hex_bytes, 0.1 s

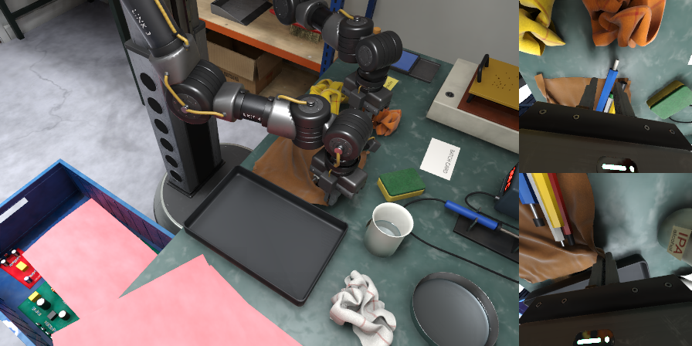R 163 694 465, 0 100 0, 71 0 -70, 3. L 255 667 685, 0 100 0, 65 0 -76, 29. Base. Camera 741, 0 79 61, 100 0 0

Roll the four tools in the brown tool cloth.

80783283480E7FB7DAF83800800800800800800BC9800800800
